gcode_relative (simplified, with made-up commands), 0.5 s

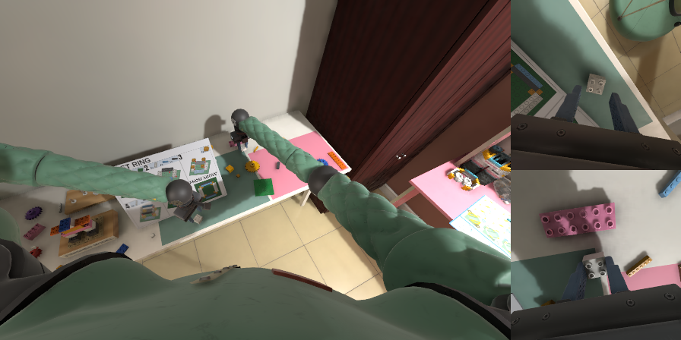R 845 144 31, 0 -1 -100, 53 -85 1, 30. L 413 295 65, 0 0 -100, -93 37 0, 45. Base. Head 5 55. Camera 136 13 846, 56 5 -82, 9 -100 0

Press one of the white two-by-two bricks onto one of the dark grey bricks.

T1 G91 G1 X9.7 Y-79.0 Z71.1 A0.3 B0.1 C5.1 S0.1
T2 G91 G1 X-0.1 Y-0.3 Z0.2
